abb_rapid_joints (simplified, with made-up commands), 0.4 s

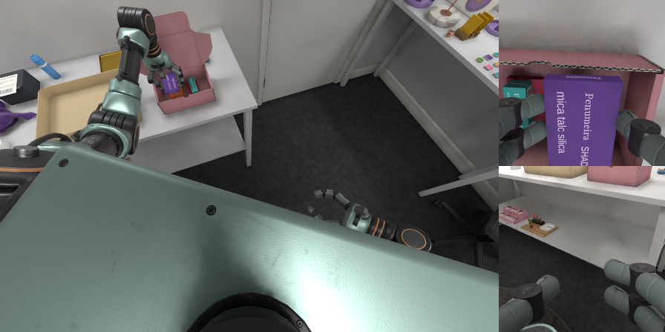R joints -40 41 120 107 -53 -4, 279 -148 96, 24 91 -35, 97 -26 0, 35, tips 0 -26 146, 12 25 147, -12 25 147. L joints 34 32 72 25 -103 -64, 568 488 122, 8 5 -100, -60 80 -1, 51, tips 0 34 145, 12 -34 146, -12 -34 146. Torso joints 699. Base. Head 17 68. Camera 107 17 680, 36 11 -93, 29 -96 0
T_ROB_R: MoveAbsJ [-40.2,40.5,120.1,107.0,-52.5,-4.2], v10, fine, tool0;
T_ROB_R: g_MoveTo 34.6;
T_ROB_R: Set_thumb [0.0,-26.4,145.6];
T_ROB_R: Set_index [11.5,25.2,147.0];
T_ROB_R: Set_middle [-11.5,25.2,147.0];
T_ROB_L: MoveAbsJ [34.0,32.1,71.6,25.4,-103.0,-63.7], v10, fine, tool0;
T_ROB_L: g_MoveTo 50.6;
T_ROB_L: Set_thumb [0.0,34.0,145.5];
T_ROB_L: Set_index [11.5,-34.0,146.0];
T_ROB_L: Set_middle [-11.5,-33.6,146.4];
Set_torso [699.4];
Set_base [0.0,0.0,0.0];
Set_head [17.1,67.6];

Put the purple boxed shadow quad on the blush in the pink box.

T_ROB_R: Set_thumb [0.0,-26.7,145.7];
T_ROB_R: Set_index [11.5,25.4,147.1];
T_ROB_R: Set_middle [-11.5,25.4,147.1];
T_ROB_L: MoveAbsJ [39.7,30.0,58.2,21.4,-95.8,-68.8], v150, fine, tool0;
T_ROB_L: g_MoveTo 36.2;
T_ROB_L: Set_thumb [0.0,25.1,144.0];
T_ROB_L: Set_index [11.5,-27.4,145.2];
T_ROB_L: Set_middle [-11.5,-26.7,145.3];
Set_base [0.0,0.1,0.0];
